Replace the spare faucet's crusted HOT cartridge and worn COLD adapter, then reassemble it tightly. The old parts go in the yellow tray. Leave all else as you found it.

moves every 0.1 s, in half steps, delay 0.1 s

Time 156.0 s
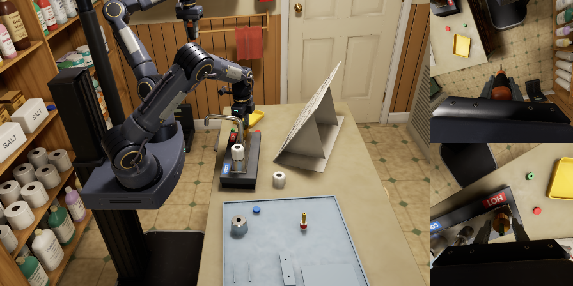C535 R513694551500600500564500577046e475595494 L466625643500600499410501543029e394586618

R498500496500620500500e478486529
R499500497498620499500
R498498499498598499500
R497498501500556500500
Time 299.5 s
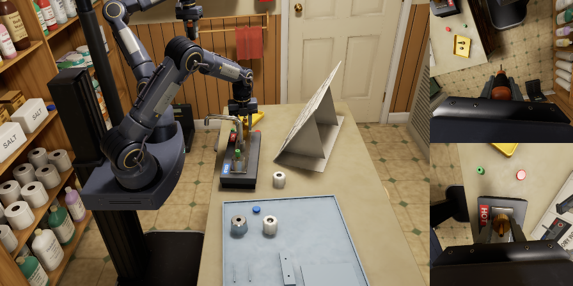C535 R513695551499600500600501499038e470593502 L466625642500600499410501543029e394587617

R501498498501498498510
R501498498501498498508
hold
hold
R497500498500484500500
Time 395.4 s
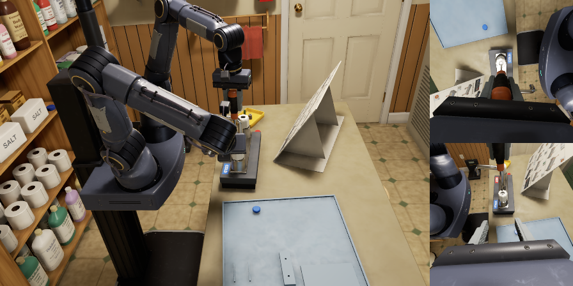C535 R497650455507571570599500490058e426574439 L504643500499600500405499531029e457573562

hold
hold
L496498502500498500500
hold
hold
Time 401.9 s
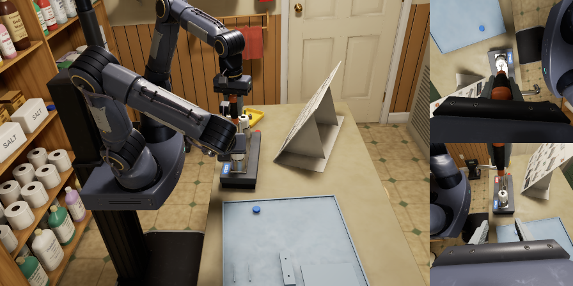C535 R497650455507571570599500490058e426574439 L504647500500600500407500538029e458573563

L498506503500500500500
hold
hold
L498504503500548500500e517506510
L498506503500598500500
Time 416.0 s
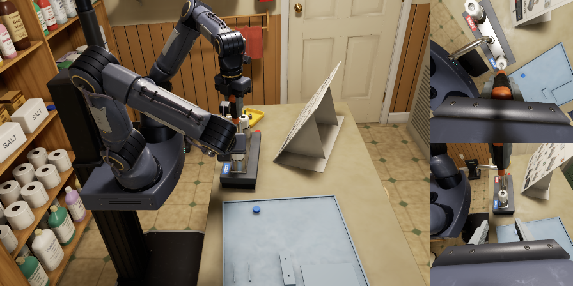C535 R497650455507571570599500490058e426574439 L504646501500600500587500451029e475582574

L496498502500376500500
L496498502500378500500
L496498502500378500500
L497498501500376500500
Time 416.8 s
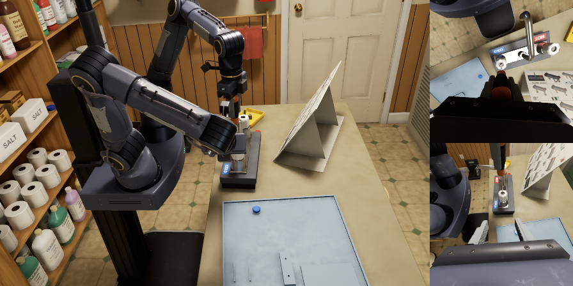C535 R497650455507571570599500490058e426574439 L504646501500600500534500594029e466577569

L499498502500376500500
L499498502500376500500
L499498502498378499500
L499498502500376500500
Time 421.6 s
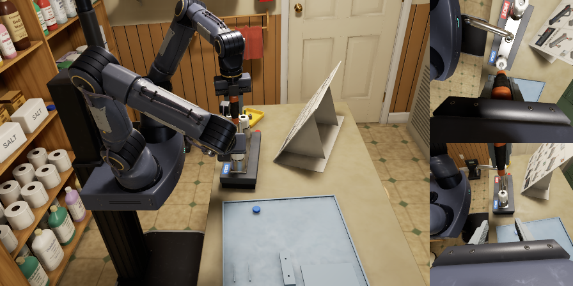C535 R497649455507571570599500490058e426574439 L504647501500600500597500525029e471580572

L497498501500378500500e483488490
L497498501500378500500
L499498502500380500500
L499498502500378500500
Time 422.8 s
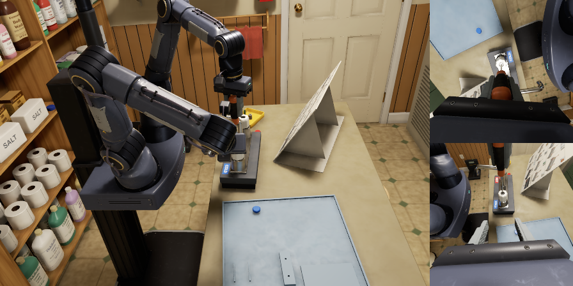C535 R497650455507571570599500490058e426574439 L504647501500600500408500540029e459573563

hold
hold
hold
L498508503500548500500e516508508
L498508503500596500500e526510516
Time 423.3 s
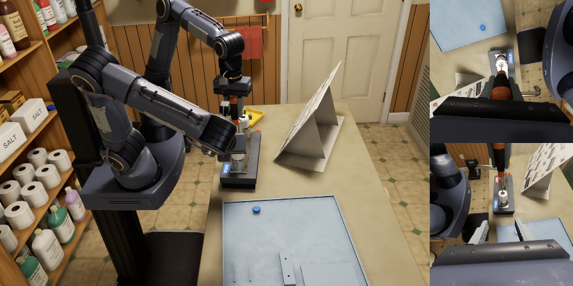C535 R497650455507571570599500490058e426574439 L504647501500600500408500539029e459574564

L498508503500624500500
L498508503502624501500
L498508503500626500500
L497508505500624500500
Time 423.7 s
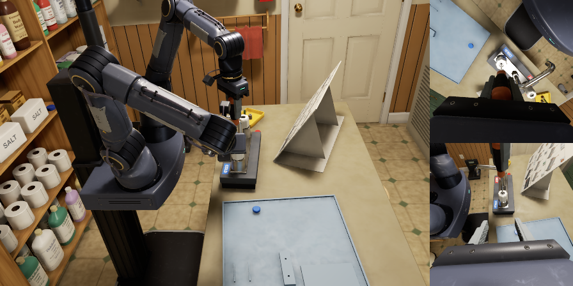C535 R497650455507571570599500490058e426574439 L504648500500600500467500594029e464575567

L497508505500626500500
L497508505500624500500
L500508504502626501500
L500508504502626501500
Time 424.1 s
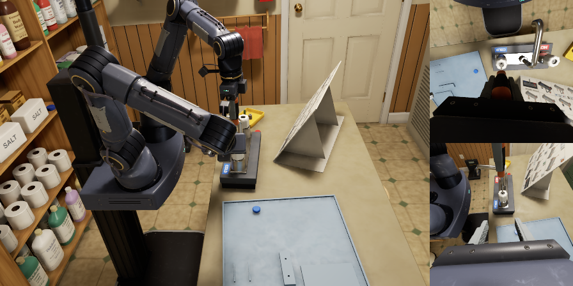C535 R497650455507571570599500490058e426574439 L504648501500600499550500586029e468577570

L500508504502626501500
L499508506500626500500e532520517
L499508506500624500500
L500508504500626500500
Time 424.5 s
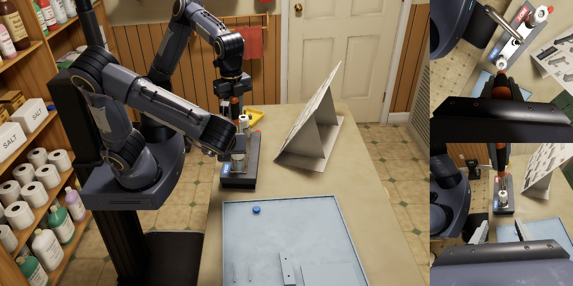C535 R497650455507571570599500490058e426574439 L504648501500600500599500517029e473581573

L500508504503624499500
L498508503503624499500
L500508504502626501500
L500508504502626501500
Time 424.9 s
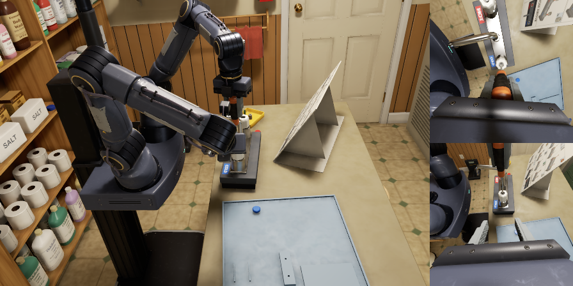C535 R497650455507571570599500490058e426574439 L504648501501600500577499436029e478584575

L500508504502626501500e536530510
L500508504500624500500e537532508
L501508503502626501500e535534507
L499508502502616501500e530530504
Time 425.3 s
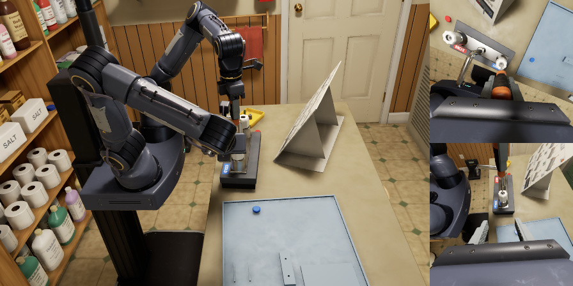C535 R497650455508571570599500490058e426574439 L504648501500600500501500400029e484590577

L498500503500578500500
L500494504500526500500
L500492504500460500500
L498492503500410500500
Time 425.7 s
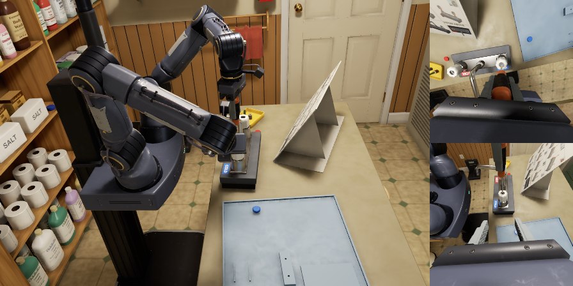C535 R497650455507571570599500490058e426574439 L504647501500600500462500408029e485591577

L495496504500382500500
L496498502500378500500
L498498503500378500500
L498498503500376500500e477482491
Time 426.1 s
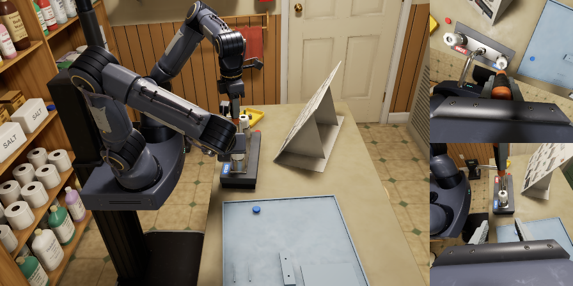C535 R497649455507571570599500490058e426574439 L504647501500600500541500409029e479585576

L496498502500380500500
L496498502500378500500
L496498502500378500500
L496498502500376500500
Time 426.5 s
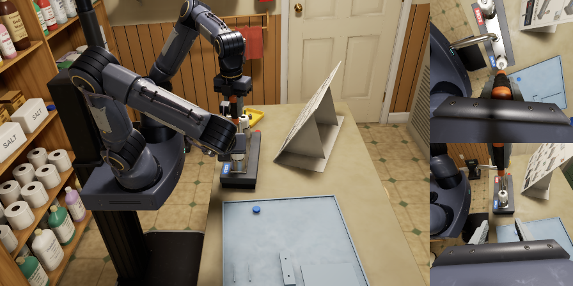C535 R497650455507571570599500490058e426574439 L504647501500600500596500472029e474581574

L497498501500378500500
L497498501500376500500
L499498502500378500500
L499498502500376500500
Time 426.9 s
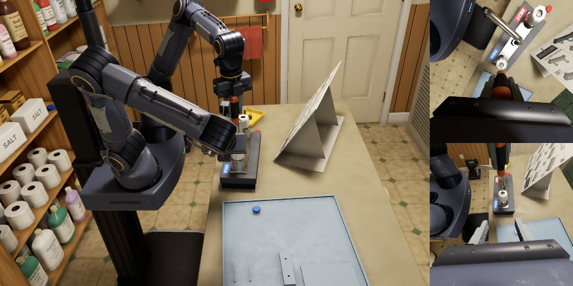C535 R497650455507571570599500490058e426574439 L504647501500600500584500554029e469578571

L497498501500376500500e483490490
L497498501500380500500
L499500502500378500500
L499498502500378500500
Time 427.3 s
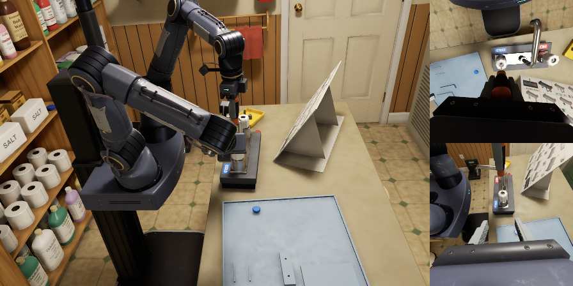C535 R497650455507571570599500490058e426574439 L504647501499600500513500599029e465576568

L499498502501378498500
L499498502501376498500
L499498502498378499500
L499498502498386499500
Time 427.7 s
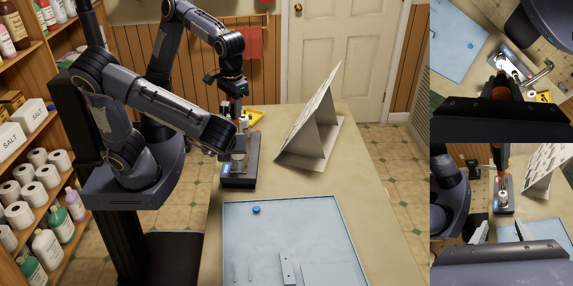C535 R497650455507571570599500490058e426574439 L504647501500600500432499574029e461574564

L498506503500426500500
L496514502500468500500
L498512503
hold
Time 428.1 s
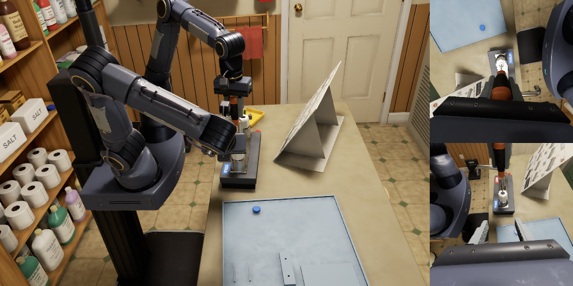C535 R497649455507571570599500490058e426574439 L504648501500600500407500537029e459574563

hold
L498508503502548501500
L496510502501596498500
L496510502500622500500e528510519
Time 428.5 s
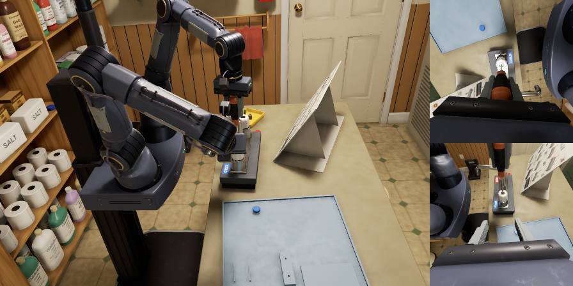C535 R497650455507571570599500490058e426574439 L504648501500600500416500555029e460574564

L497510505500624500500
L498510503502622501500
L498510503500624500500
L498510503502624501500
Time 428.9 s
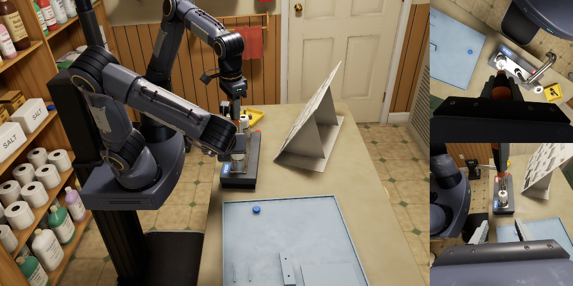C535 R497650455507571570599500490058e426574439 L504648501500600500486500599029e465576568

L499510506500624500500
L499510506500624500500
L499510506500622500500
L498510503502622501500
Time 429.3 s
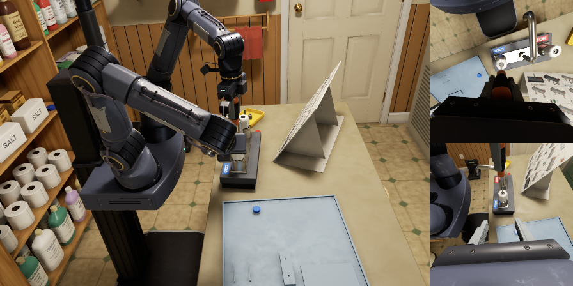C535 R497650455507571570599500490058e426574439 L504648501500600499566500575029e469578571

L498510503503624499500e532520512
L500510504502624501500
L500510504500624500500
L500510504500622500500
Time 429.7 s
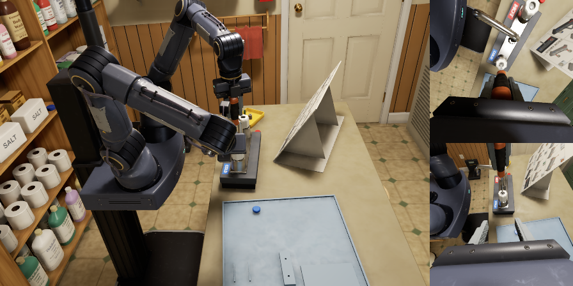C535 R497650455508571570599500490058e426574439 L504648501500600500600500500029e475581574

L500510504500624500500
L501510503502624501500
L501510503502624501500
L499510502500624500500e534528509
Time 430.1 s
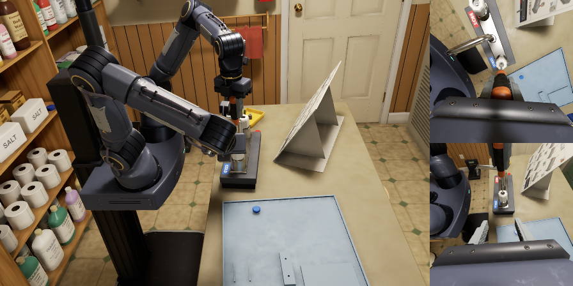C535 R497650455507571570599500490058e426574439 L504648501500600500566500425029e479585575

L498510503500624500500e535530512
L498510503500626500500e534532509
L498510503500622500500
L499498502500486500500
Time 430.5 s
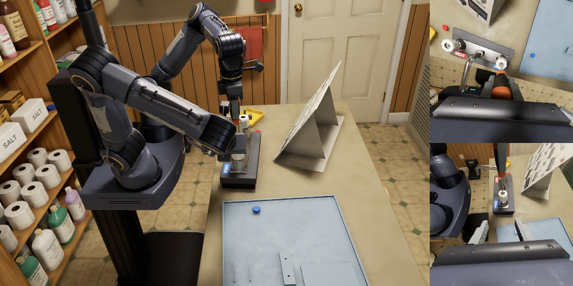C535 R497650455507571570599500490058e426574439 L504648501500600500488500401029e485590577

hold
hold
hold
hold
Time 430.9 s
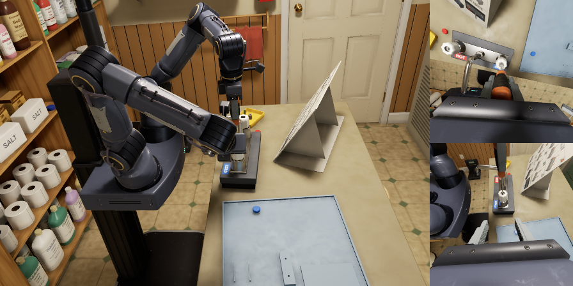C535 R497649455507571570599500490058e426574439 L504648501500600500503500400029e483589576

R498498503500500500489 L498474503
L497452501498494499500
L496442495493476500500
L493468489489456503500
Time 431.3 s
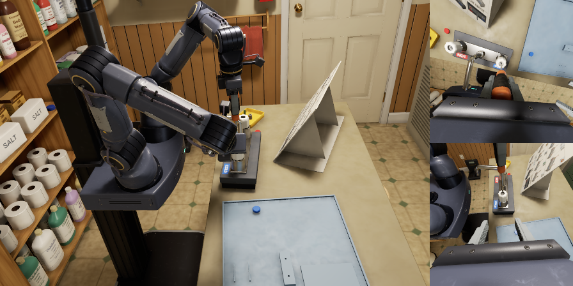C535 R497649456507571570599500490056e426574439 L504641500500600498510498401029e481587576

L495482481485434505500
L493490477483422509500
L492496474481416512500
L491498476480416514500e488490512
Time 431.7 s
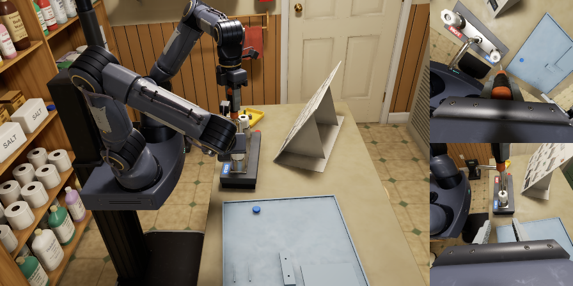C535 R497649456507571570599500490047e426574439 L503639495499599486558490419029e478584577

L491500476480416518500
L493500477480416521500
L494502475483418525500
L492504474482418526500
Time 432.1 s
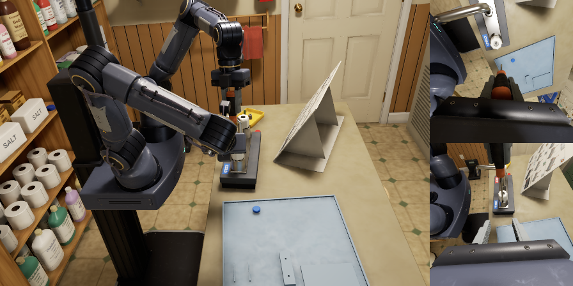C535 R497649456507571570599500490047e426574439 L502639489497595470597495475029e475582579

L492506474482420529500
L491508476483420532500
L491510476483422536500
L493510477483424539500
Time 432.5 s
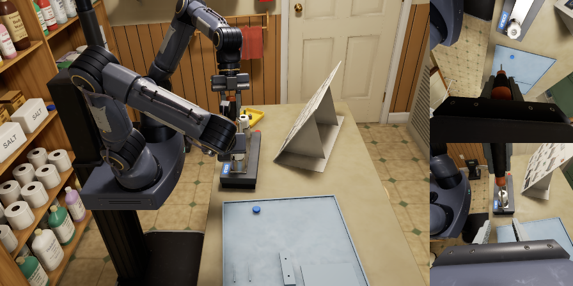C535 R497649456507571570599500490047e426574439 L501641484496591458596515524029e472580580

L493514477484424542500
L491518476485424545500
L491522476484428546500
L494528475484430549500
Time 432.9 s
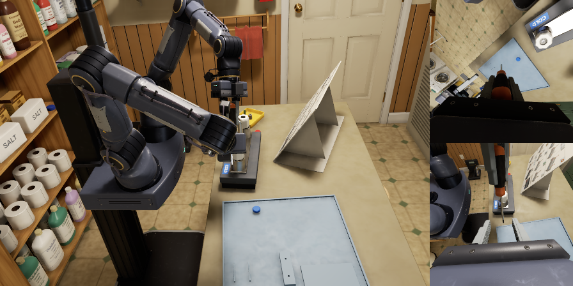C535 R497649456507571570599500490047e426574439 L499645479494584446562545564029e470579580

L493544477485430552500
L492556479486436550500
L493560484489454538500
L497552493494476522500
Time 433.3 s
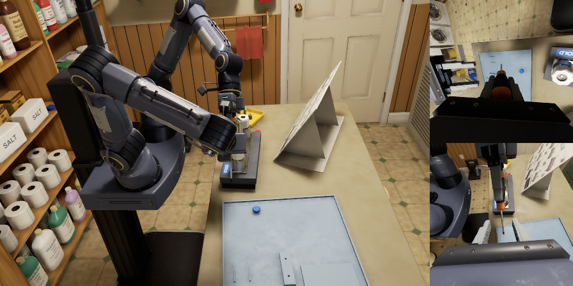C535 R497649456507571570599500490047e426574439 L499656474493576435513565575029e473581578

L498532499
L496514502499496502500
hold
L496498502500500500500
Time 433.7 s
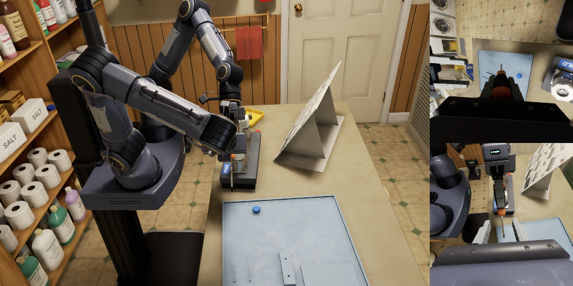C535 R497649456507571570599500490047e426574439 L498660474494575434506566575029e475582577

hold
L499498502
R500502504
R500514516
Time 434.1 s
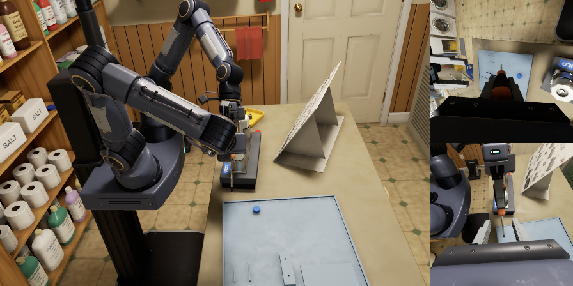C535 R497650456507571570599500490047e426574439 L499660473493575434506566575029e475582577

R499530532
R501542545
R503546549
R503544546
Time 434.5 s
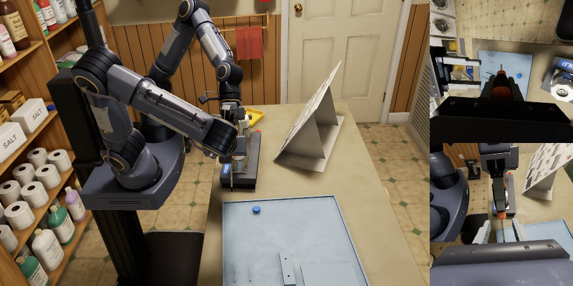C535 R498657463507571570599500490047e428575439 L499660473493575434506566575029e475582577

R501540540
R501530533
R502522524
R499510513
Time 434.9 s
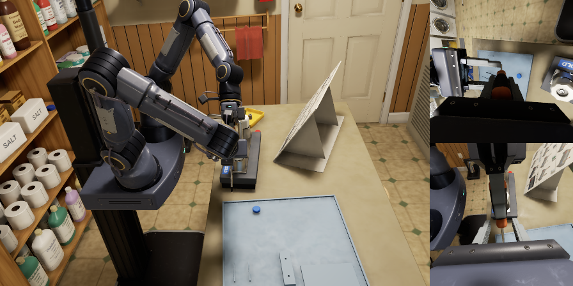C535 R498665470507571570599500490047e432576438 L499660473493575434506566575029e475582577

hold
hold
hold
R497500501500500500460
R499500502500500500460
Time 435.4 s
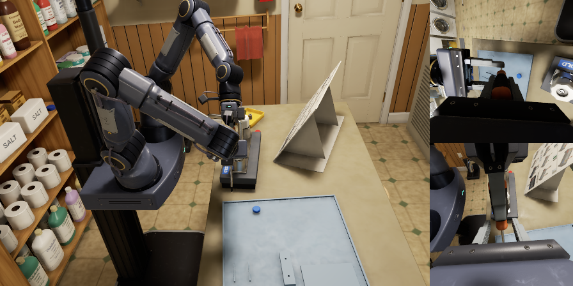C535 R498665470507571570599500490047e432576438 L499660473493575434506566575029e475582577

R499498502500500500460
hold
R496498502500500500466
hold
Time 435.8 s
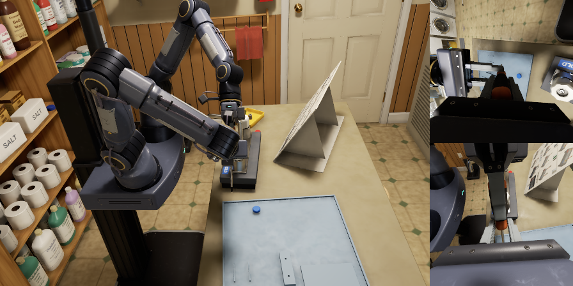C535 R498665470507571570599500490026e432576438 L499660473493575434506566575029e475582577

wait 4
L499498502500500500523
hold
hold
R499498502
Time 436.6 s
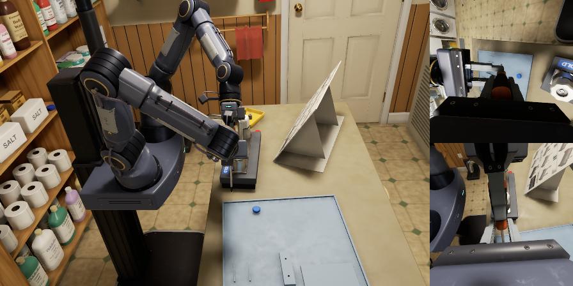C535 R498665470507571570599500490026e432576438 L499660473493575435506566575042e475582577

hold
hold
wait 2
L499478521500500500492
R497500498 L502454539
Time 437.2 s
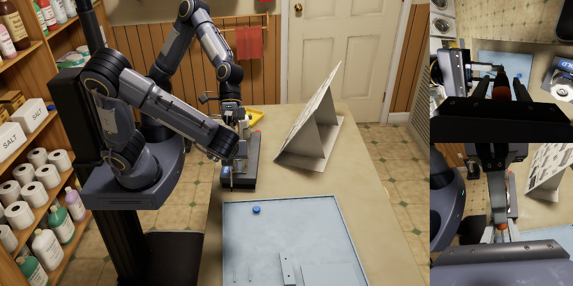C535 R498665470507571570599500490026e432576438 L499660474493575435506566575052e474581578

R496506479 L506432560
R495516455498500499500 L507428562501500498500
R495528427488500500500 L511440544508500498500
R495540408476498502500 L516462512518502497500e494496487
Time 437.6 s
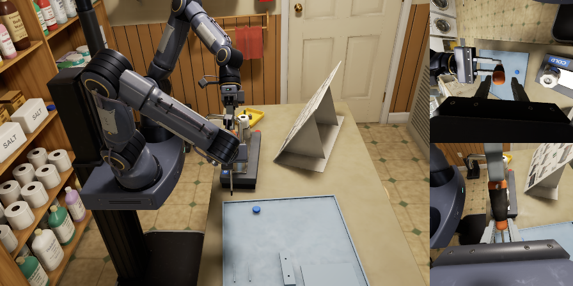C535 R498667464507571570599500490026e434577436 L500647485494576435507565575044e465577587

R498546396467498501500 L526490469534504495500
R500548392464498502500 L535512435549504492500
R500546400464498502500 L536524417556504492500
R500544400463498503500 L537526415559506491500
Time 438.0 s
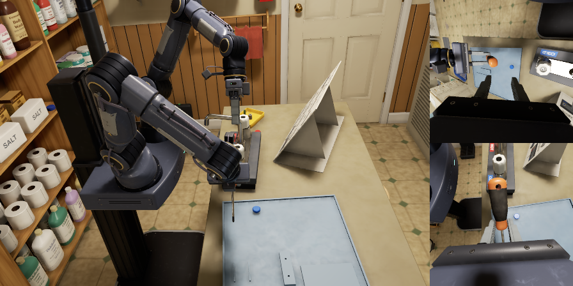C535 R498677443506585552600499491026e437579435 L506646477495590457511543590044e473581566

R499540406466498503500 L534538425557506490500
R499536413466496503500 L529550436553504490500
R498538410466496503500 L522570448542504493500
R501540405464496502500 L515590464521502496500
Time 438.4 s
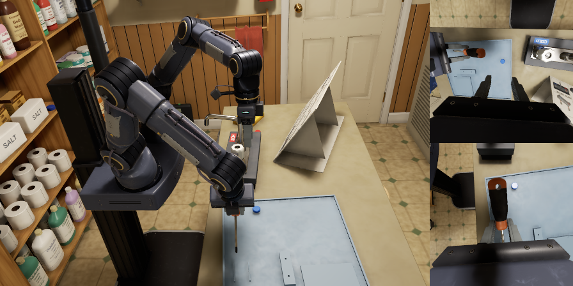C535 R498686423503595531600499494026e442581433 L513654462499600494515506599044e476597532

R500546400461498502500 L508608479
R499548406460498504500 L502612492
R499558425467498504500 L498612499
R499572448480498502500 L499616502
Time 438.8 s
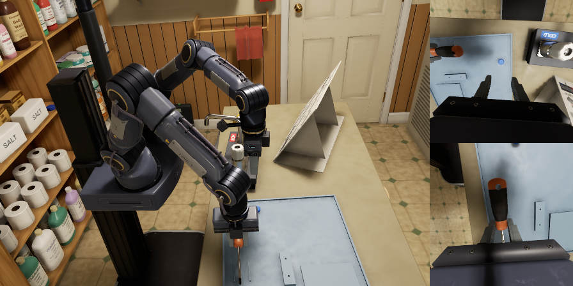C535 R498696403500600505600500496026e450586432 L515676458500600500516500599044e479605526

R499576474 L499614502
R498566492 L498612503
R499548502 L496602502e521548485
R500528504 L498578503
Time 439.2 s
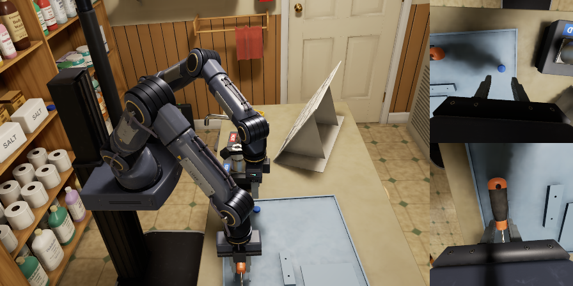C535 R499710398500600500600500497026e457593428 L515699458500600500516500599044e483613524

R498516503 L498550503
R498506503 L498522503
hold
L497498501
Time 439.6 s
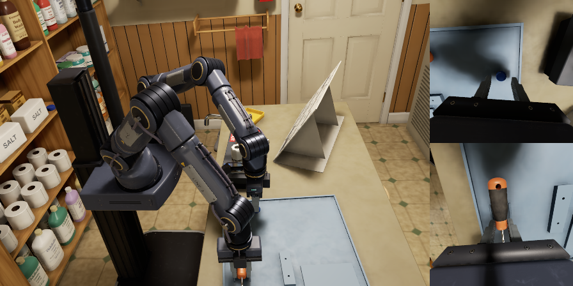C535 R499713398500600499600500497026e458594427 L515709458500600500516500599044e484616523

hold
R498500503500500500516
hold
hold
hold
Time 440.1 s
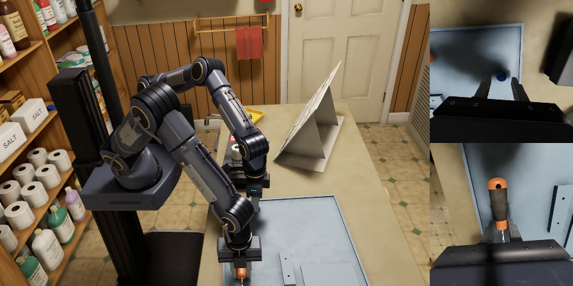C535 R499714398500600499600500497042e458594427 L515709458500600500516500599044e484617523

hold
hold
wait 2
R499472502 L499498502501500498494
R496444502500498500500
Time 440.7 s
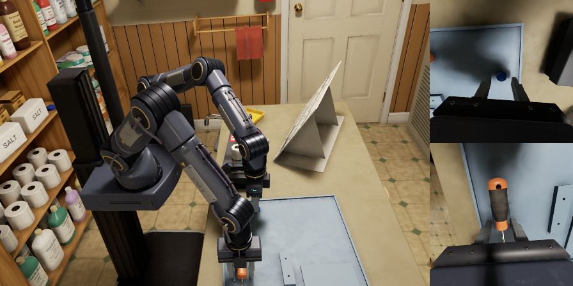C535 R499712398500600500600500497042e457593428 L515709458500600500516500599044e484617522

R487420513500488500500 L499498502500502500500
R477412526500478500500
R466404540500464500500
R457404549500452500500
